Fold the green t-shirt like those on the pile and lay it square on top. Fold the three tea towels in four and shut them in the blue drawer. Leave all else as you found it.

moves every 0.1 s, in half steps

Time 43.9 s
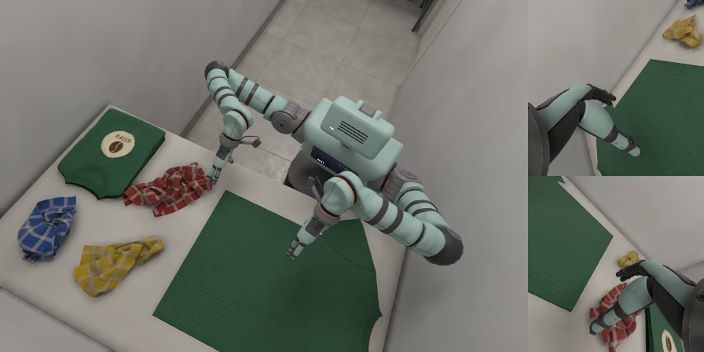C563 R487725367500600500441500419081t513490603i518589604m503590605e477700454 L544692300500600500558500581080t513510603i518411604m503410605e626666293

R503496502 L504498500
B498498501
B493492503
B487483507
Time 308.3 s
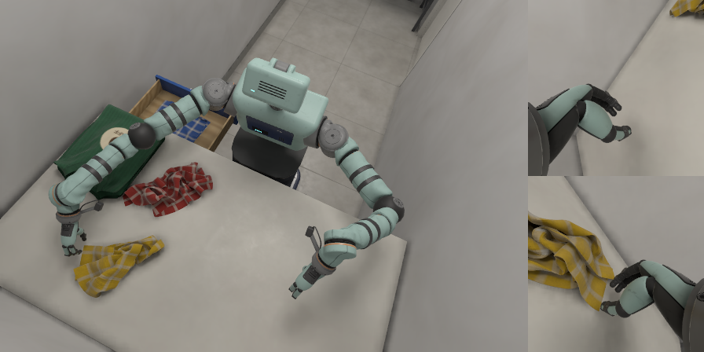C563 R373755307499600491484491402028t513519605i518560605m503560605e416719395 L547718276500600500562500578030t512482604i518439605m503440605e619705330

hold
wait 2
R506496506
R508496507
hold
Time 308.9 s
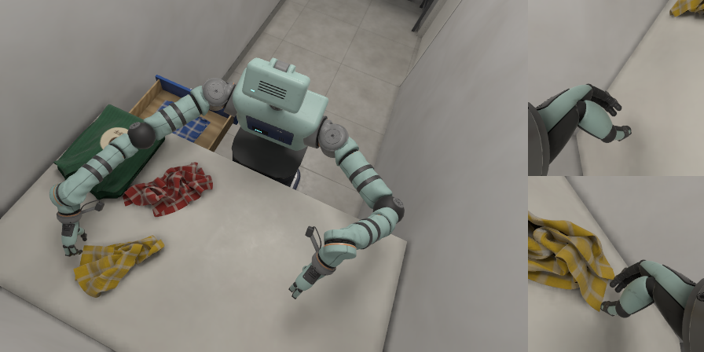C563 R374755308499600491484491402028t513519605i518560605m503560605e416720396 L547719276500600500562500578030t512482604i518439605m503440605e619705330

hold
hold
R502502504502498501500
R502508504502496501500
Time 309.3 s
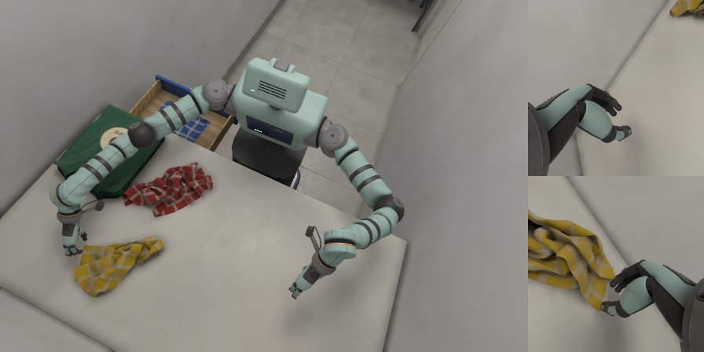C563 R373756308499600492484491402028t513519605i518560605m503560605e416719396 L547718276500600500562500578030t512482604i518439605m503440605e619705330

R503514502501494498500
R503520502503494499500
R505518503502494501500
R509516505502494501500e536478461
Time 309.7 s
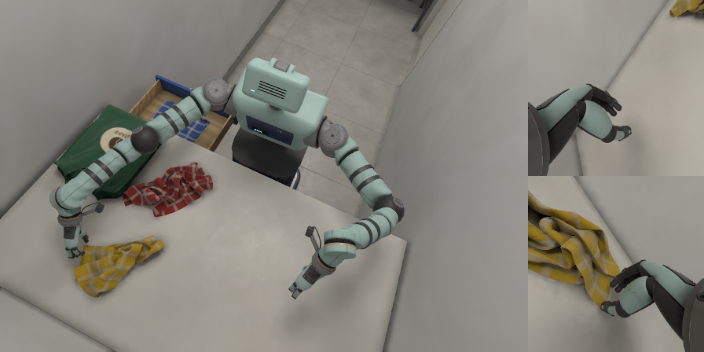C563 R373760307499600493489493401028t513519605i518560605m503560605e420718390 L547719276500600500562500578030t512482604i518439605m503440605e619705330

R509510508502494501500e532480465
R509502508
R507498508500500500500
hold
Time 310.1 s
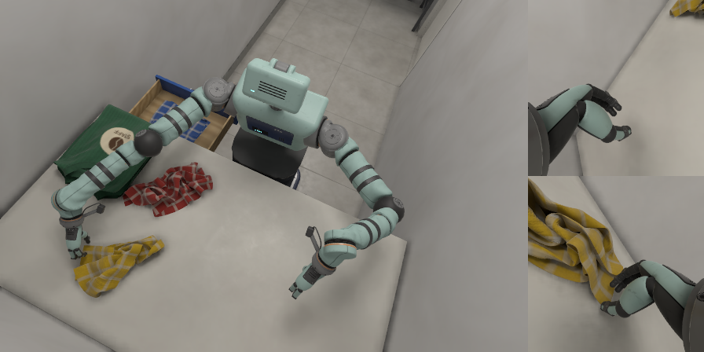C563 R374762307500600494491494401028t513519605i518560605m503560605e424715386 L547719276500600500562500578030t512482604i518439605m503440605e619705330

hold
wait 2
Rt500504500i500497500m500497500
Rt500506500i500494500m500495500
Rt500506500m500495500
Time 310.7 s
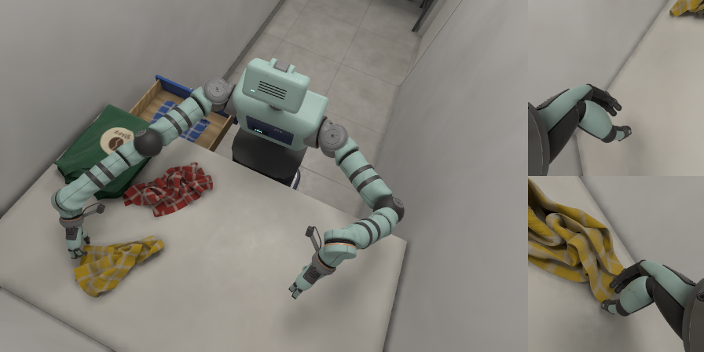C563 R374762307500600494491494401021t513523605i518556606m503557605e424715386 L547719276500600500562500578030t512482604i518439605m503440605e619705330

Rt500505500i500494500m500495500
Rt500505500i500494500m500495500
Rt500504500i500494500m500495500
Rt500505500i500494500m500495500
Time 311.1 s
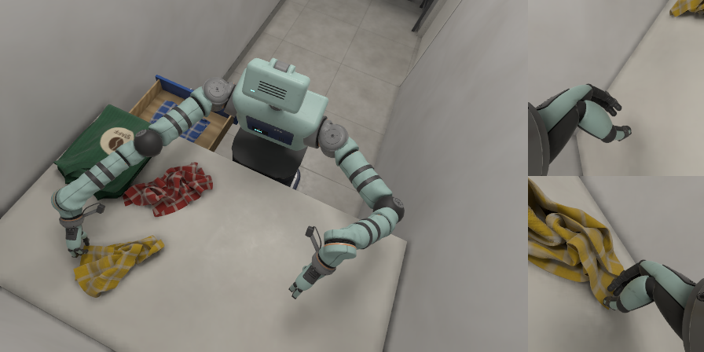C563 R374762307500600494491494401009t513528605i518549606m503551605e424715386 L547719276500600500562500578030t512482604i518439605m503440605e619705330

Rt500505500i500494500m500495500
Rt500505500i500494500m500495500
Rt500505500i500495499m500495500
Rt500505500m500495500
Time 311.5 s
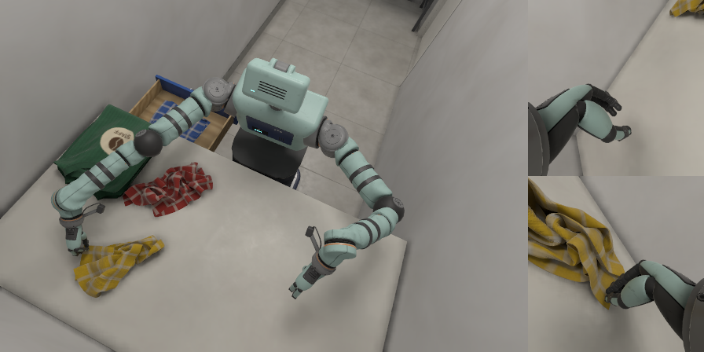C563 R374762307500600494491494401000t513533605i518543606m503545606e424715386 L547718276500600500562500578030t512482604i518439605m503440605e619705330

Rt501509497i499492498m500497499
Rt502522490i498485493m500493496
Rt503525487i498482492m501492496
Rt503516493i498488495m501496498
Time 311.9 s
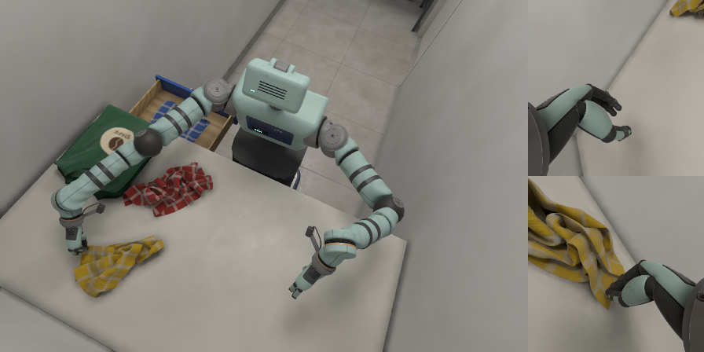C563 R374762307500600494491494401000t511539603i518541605m504542605e424715386 L547718276500600500562500578030t512482604i518439605m503440605e619705330

Rt502505498i500495498m500499500
Rt501499500i500501500m499501500
Rt500499500
R505494507t500501499i499499500e494508506
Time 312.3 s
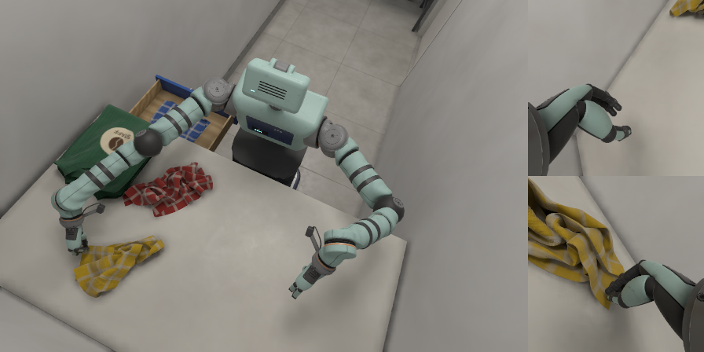C563 R374762307500600494491494401000t512537604i519542605m503543605e424715386 L547718276500600500562500578030t512482604i518439605m503440605e619705330

R507484508m500499500e478518522
R510474510500498500500e467524537
R513464514e468512532
R515460513500496500500e482498520
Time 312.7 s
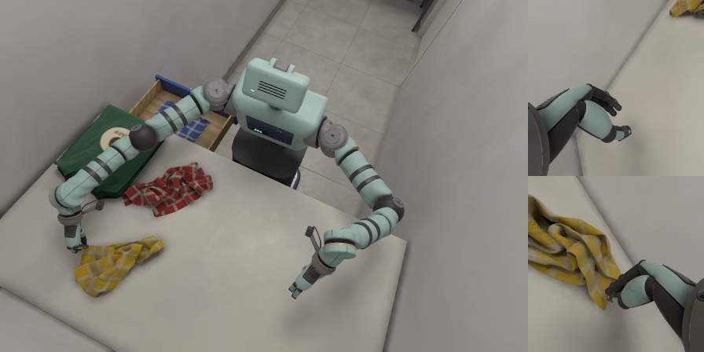C563 R375757308499600494492494400000t511537603i519542606m503542605e418718393 L547718276500600500562500578030t512482604i518439605m503440605e619705330

R515454511500496500500i499498499e493490508
R513458510500496500500e497488501
R512468507e497488498
R508478507e500490496
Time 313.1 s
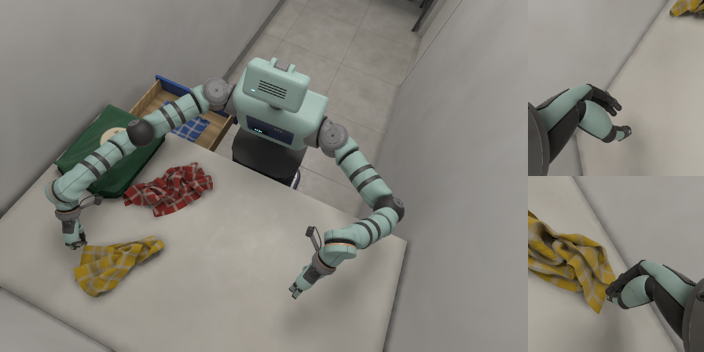C563 R377749309499600494495494400000t511536603i519542605m503542605e415716396 L547719276500600500562500578030t512482604i518439605m503440605e619705330

Re502496492
R504494505500500500500
hold
hold
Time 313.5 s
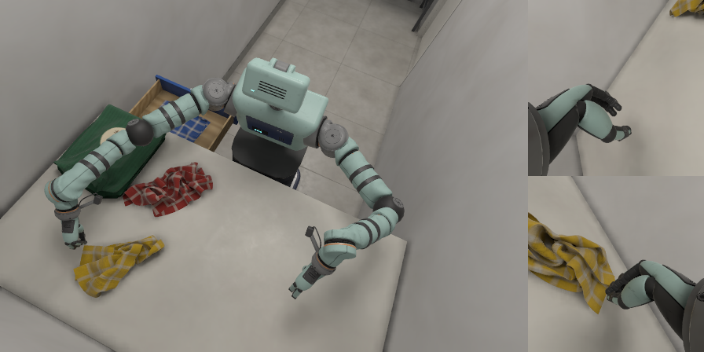C563 R377749309499600495495495400000t511536603i519542605m503542605e415716396 L547718276500600500562500578030t512482604i518439605m503440605e619705330

R502502504500502500500
R501508503500504500500t501496501i500503501m500504501
R497514501497506501500t500487501i501512502m500512501
R497518501497508501500t500483501i501514501m500518502
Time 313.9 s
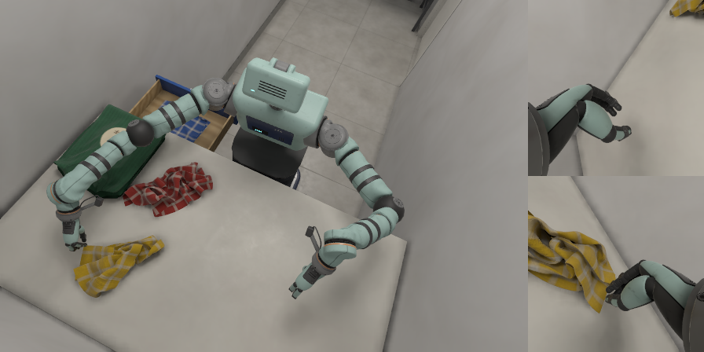C563 R376752309499600494491494401007t512530604i519548607m503549606e415717396 L547718276500600500562500578030t512482604i518439605m503440605e619705330

R497518501497510501500t500486500i500517500m500513499
R498518503497510501500i499509499
R498520503497510501500t501497500
R499518502497508501500i499500499
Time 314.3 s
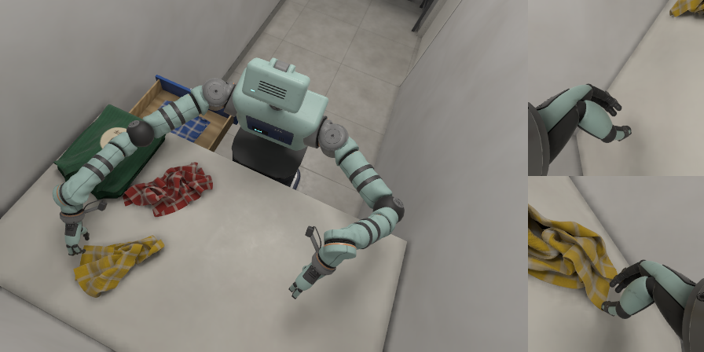C563 R375757308498600492484492402028t512519604i518560606m503559605e414720398 L547718276500600500562500578030t512482604i518439605m503440605e619705330

R499520502498506499500
R499520502498504499500
R501518503
R501518503
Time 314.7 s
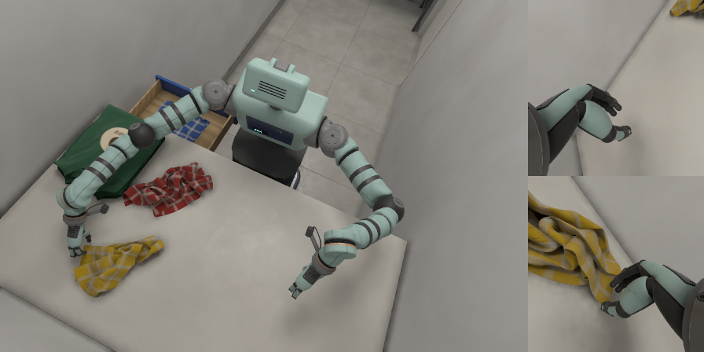C563 R374762308498600492482491402028t512519604i518559605m503559605e415723398 L547719276500600500562500578030t512482604i518439605m503440605e619705330

R501520503
R501518503
R502514504
R503506502
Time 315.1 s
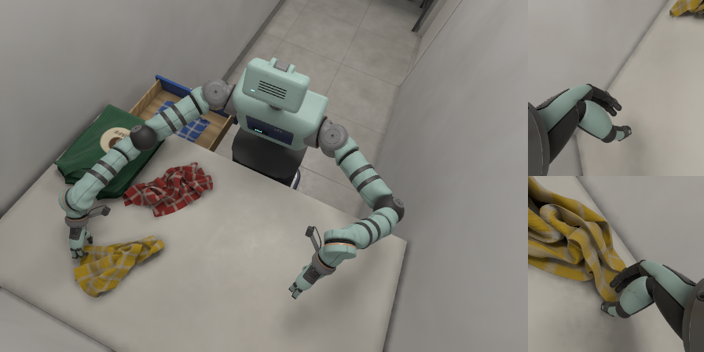C563 R374765308498600491482491402028t512519604i518559605m503559605e416724397 L547718276500600500562500578030t512482604i518439605m503440605e619705330

R502504504
hold
Rt501500501
hold
Rt501502501i500497500m500498501
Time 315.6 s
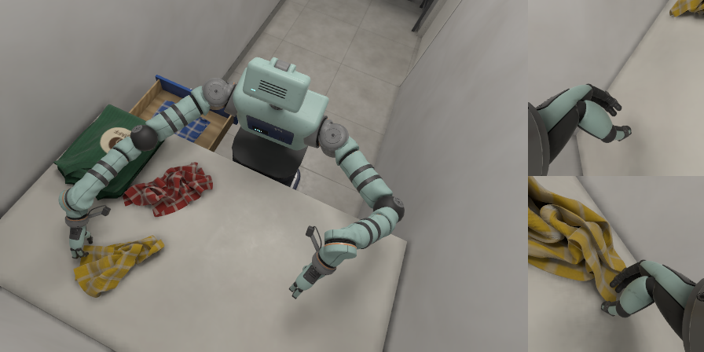C563 R374765308498600492482492402027t512520605i518559605m503559605e416724396 L547719276500600500562500578030t512482604i518439605m503440605e619705330

Rt501505500i500495500m500496500
Rt501506500i500495500m500496500
Rt501506500i500495500m500495500
Rt501506500i500495500m500495500
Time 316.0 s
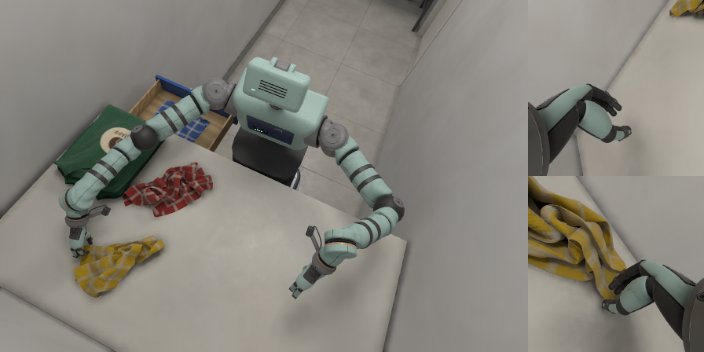C563 R374765308498600492482492402018t512523605i518553605m503554605e416724396 L547718276500600500562500578030t512482604i518439605m503440605e619705330

Rt501506500i500495500m500495500
Rt501507500i500495500m500495500
Rt500507499i500494500m500495500
Rt500507499i500494500m500495500
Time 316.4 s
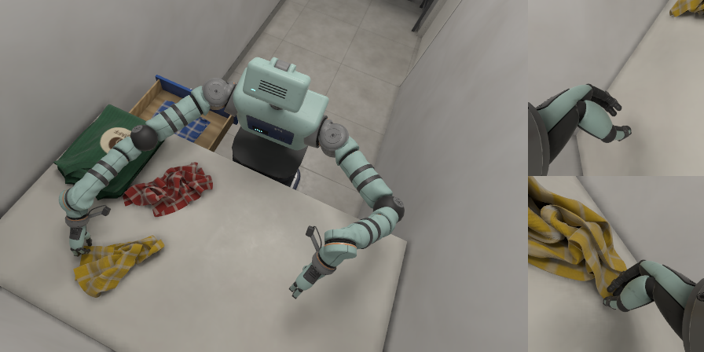C563 R374765308498600492482492402006t512529605i518547606m503548605e416724396 L547718276500600500562500578030t512482604i518439605m503440605e619705330

Rt500507499i500494500m500495500
Ri500494499m500495500
Rt500505500i500494498m500495500
Rt500505500i500495498m500494500
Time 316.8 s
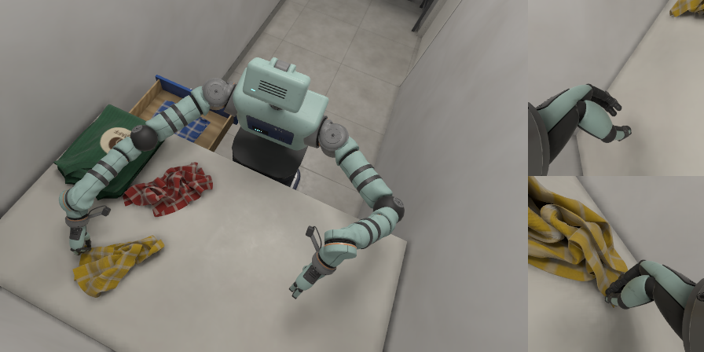C563 R374766307498600491482491402000t512533605i518541605m503543606e416724396 L547718276500600500562500578030t512482604i518439605m503440605e619705330

Rt500505500m500494500
Rt501507499
Rt501511497i499497499m501497498
Rt503524489i498487494m501493495
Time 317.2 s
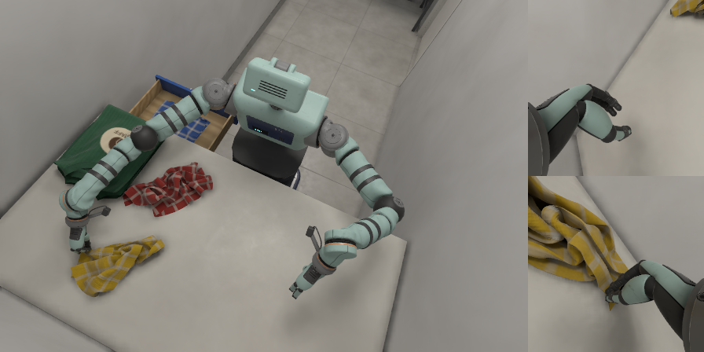C563 R374766307498600491482491402000t512536605i518542605m503538605e416724396 L547718276500600500562500578030t512482604i518439605m503440605e619705330

Rt505535479i496478488m502488492
Rt507536476i497475485m502488492
Rt507533478m502489493
hold
Rt506529480i497479487
hold
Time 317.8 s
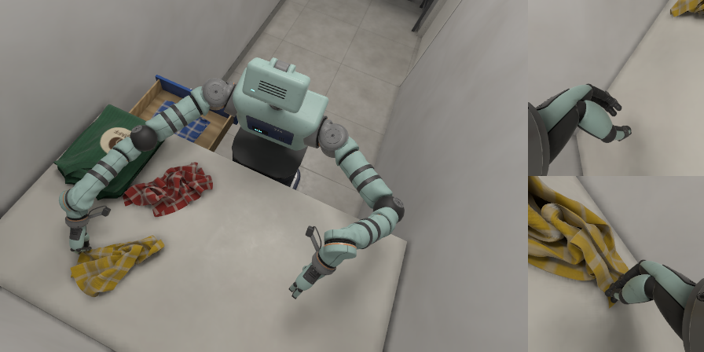C563 R374766307498600491482491402000t512544602i518539604m504537604e416724396 L547718276500600500562500578030t512482604i518439605m503440605e619705330

Rt506529480m501489493
hold
R504496505
R505486507
R507472508
R509462508
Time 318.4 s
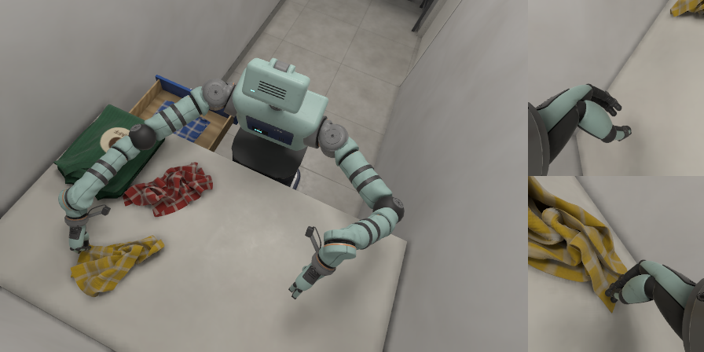C563 R374764308498600492482491402000t512544602i518539604m504537604e415724398 L547719276500600500562500578030t512482604i518439605m503440605e619705330

R511456509
R511456509
R509458508t501498500i500500501m500503500
R509458508t500497501m500503501
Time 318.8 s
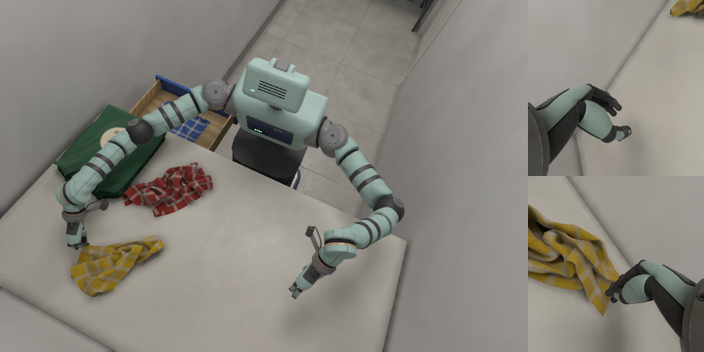C563 R376755309498600491482491402000t512543602i518540605m504538604e413721401 L547718276500600500562500578030t512482604i518439605m503440605e619705330

R508462507t500496500i501501500m499503501
R506472506t499497500
R507482504t499496500i501501500m499503501
R504490505t499497500m500502501
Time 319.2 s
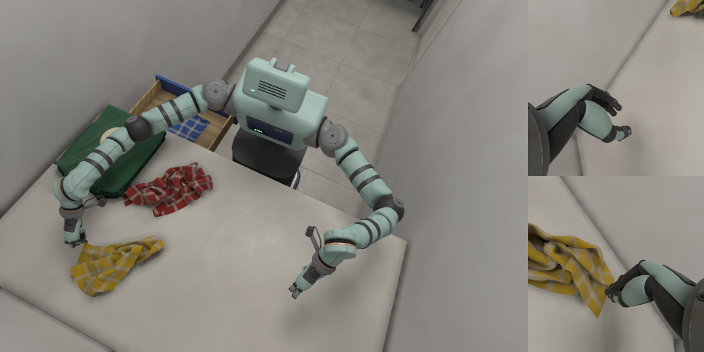C563 R377749309498600491482491402000t512540602i519540605m503539604e412719402 L547718276500600500562500578030t512482604i518439605m503440605e619705330

Rt499498499
Rt498499499i501501500
Rm499502501
Ri501502501
hold
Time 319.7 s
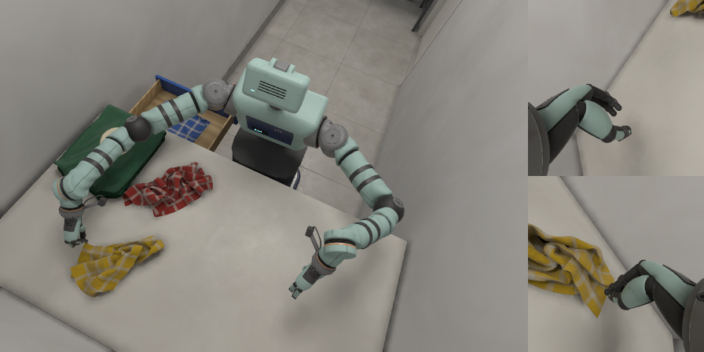C563 R377749310498600491482491402000t512540601i520540605m503539604e412719402 L547718276500600500562500578030t512482604i518439605m503440605e619705330

R501496503i501503501
Rt497499500
R502498501
Ri501501500
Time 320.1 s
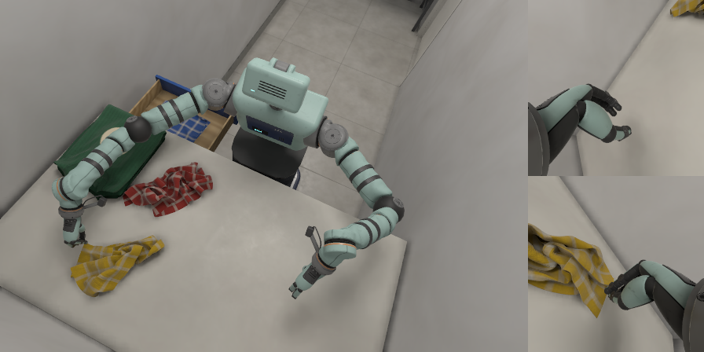C563 R377749309498600491482491402000t512540601i521542605m503539604e412719402 L547718276500600500562500578030t512482604i518439605m503440605e619705330

hold
Rt497498500m499503502
R501500503500502500500t497493501i501506502m499507503
R497506501t497483502i503514503m499515503
R495512497500502500500t497476501i502522503m499521502
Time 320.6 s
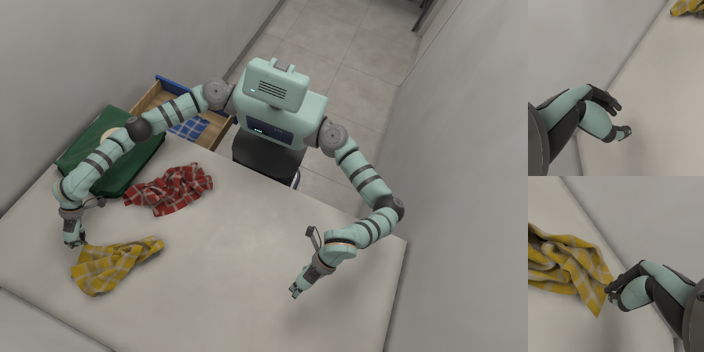C563 R377750309498600492481491402000t510534602i522545606m502545606e412719401 L547718276500600500562500578030t512482604i518439605m503440605e619705330

R491516495502504501500t499481500i500519501m500514500
R491516495502504501500t501489500i499513500m501510499
R495518497500504500500t502496501i498508499
R496518500500504500500i499505498m501503499
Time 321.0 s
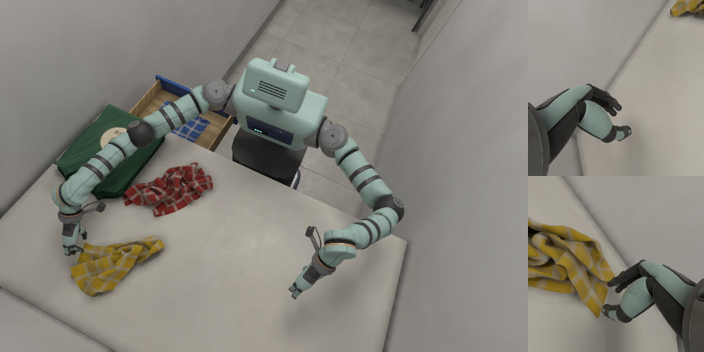C563 R374754307498600493478492403032t510516603i521559609m502561606e415719397 L547719276500600500562500578030t512482604i518439605m503440605e619705330

R496518500502504501500t502500501i498504498
R497518501
R499520502t501501501i499501498m501500500
R499522502
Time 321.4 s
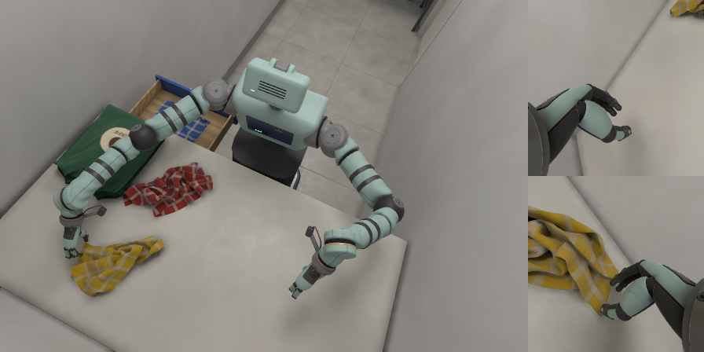C563 R373759306498600493477493403034t511516604i519563606m503562606e417720394 L547718276500600500562500578030t512482604i518439605m503440605e619705330

R501520503
R502520504t501501501i499499500
R502518504i499499500
R504514505t501501500
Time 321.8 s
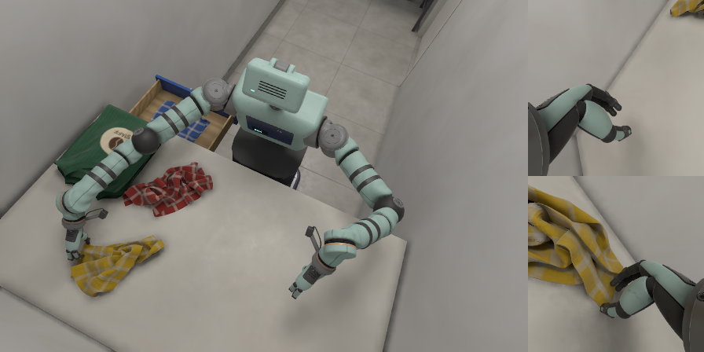C563 R372765306498600493477493403033t512516605i518562606m503562606e420721391 L547718276500600500562500578030t512482604i518439605m503440605e619705330

R504508505
R503504506
hold
hold
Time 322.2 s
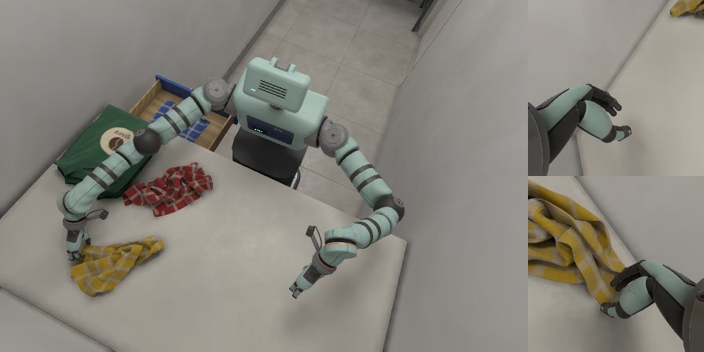C563 R372765306498600493476493403032t512517604i518561606m503562606e421721390 L547718276500600500562500578030t512482604i518439605m503440605e619705330

hold
hold
Rt501501501i500496500m500497500
Rt501504501i500494500m500494500
Rt501504500i500493499
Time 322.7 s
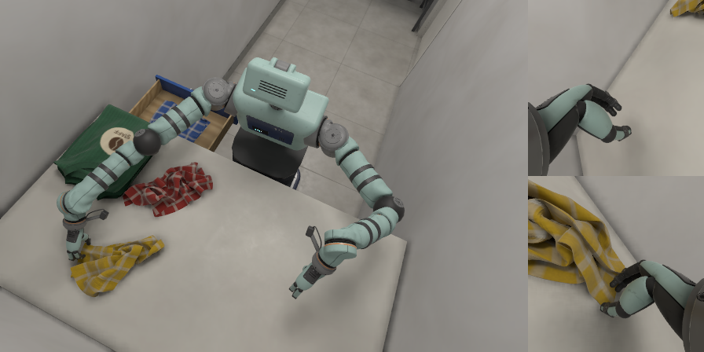C563 R372765306498600494477493403029t512518605i518558606m503559606e421721390 L547718276500600500562500578030t512482604i518439605m503440605e619705330

Rt501506500i500493500m500494500
Rt501507500i500494500m500494500
Ri500495500m500494500
Rt500507500i500494500m500494500
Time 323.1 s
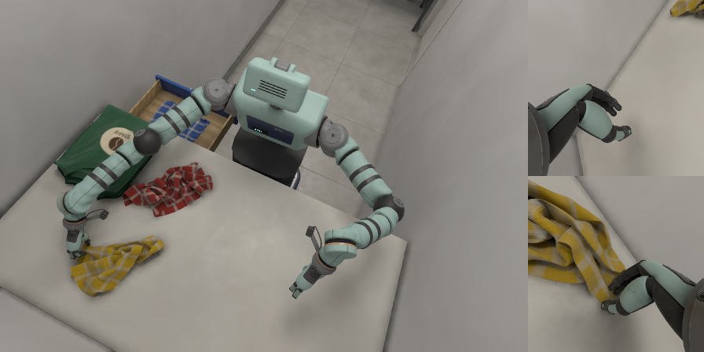C563 R372765306498600494476493403018t512521605i518551606m503552606e421721390 L547718276500600500562500578030t512482604i518439605m503440605e619705330

Rt500508500i500494500m500494500
Rt500508499i500494499m500494499
Rt500509499i500493499m500494499
Rt501508499i500494499m500494500
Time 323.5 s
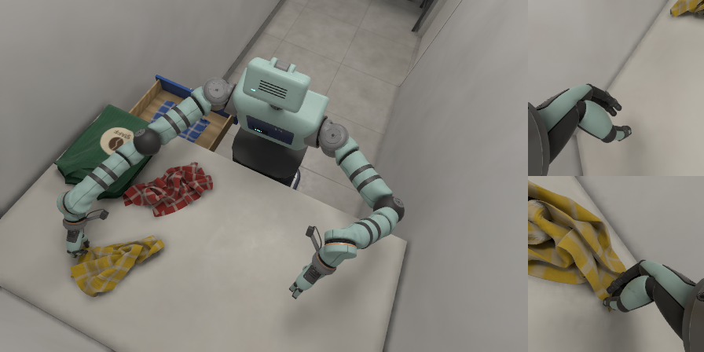C563 R372765306498600494476493403004t512528605i518545605m503545605e421721390 L547718276500600500562500578030t512482604i518439605m503440605e619705330

Ri500495499m500495500
Rt500507500i500495499m500494500
Rt500505499i500499500m500497499
Rt502517493i498492496m501493496
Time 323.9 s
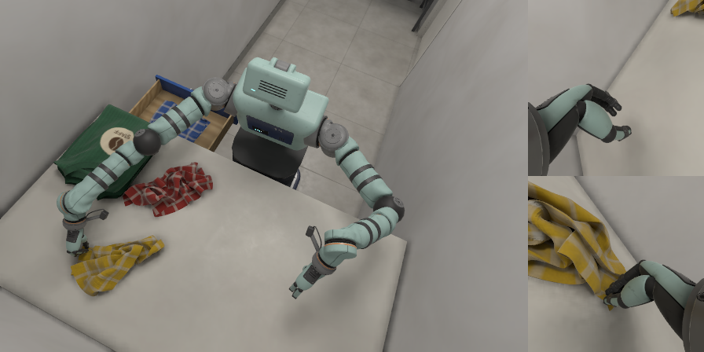C563 R372765306498600493477493403000t513530606i518541605m503543607e421721390 L547718276500600500562500578030t512482604i518439605m503440605e619705330

Rt504532485i497482491m501487493
Rt506541475i497475485m502483490
Rt506536478
Rt507532479m501489493
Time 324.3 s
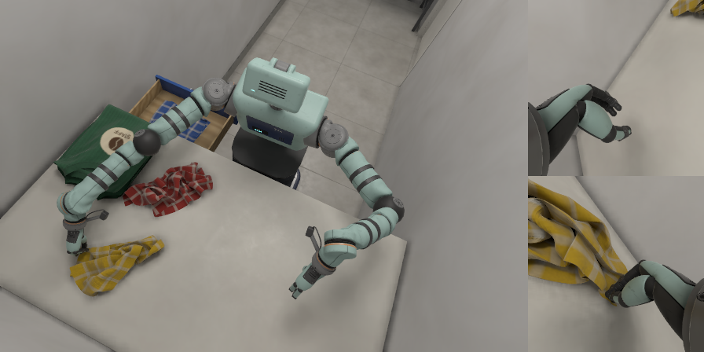C563 R372766306498600493477493403000t511539603i517537603m504537604e421721390 L547719276500600500562500578030t512482604i518439605m503440605e619705330

Ri497479486
Rt507532479
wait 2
R505492507
R507486508
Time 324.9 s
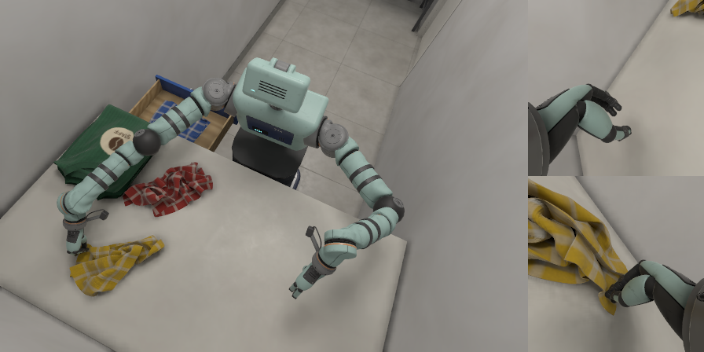C563 R372766306498600493477493403000t511540603i517536603m503537604e420721391 L547719276500600500562500578030t512482604i518439605m503440605e619705330

R508476509
R510470510
R510468510
R511468509
